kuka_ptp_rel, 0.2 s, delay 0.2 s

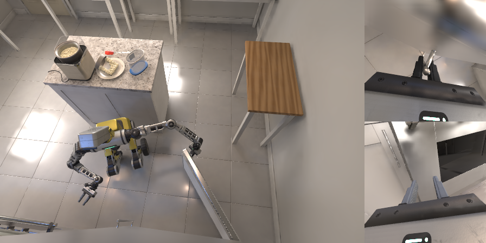R joints -1 41 -39 119 -60 -92 -89, 413 -354 517, 71 -71 0, -71 -71 0, 40. L joints 73 95 -106 56 -47 73 -116, 254 646 456, 17 -34 -92, -90 -44 0, 12. Torso joints 16. Base. Camera 781 471 2204, -45 9 -89, 26 96 -4

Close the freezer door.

R: PTP_REL {A1 0.02, A2 0.00, A3 0.01, A4 0.04, A5 0.02, A6 -0.01, A7 -0.07}
L: PTP_REL {A1 3.15, A2 3.59, A3 -1.09, A4 11.70, A5 -3.26, A6 -4.28, A7 8.38}
L: GRIP(0.5)
SET_base({forward -0.3, left 0.0, turn_left 0.04})
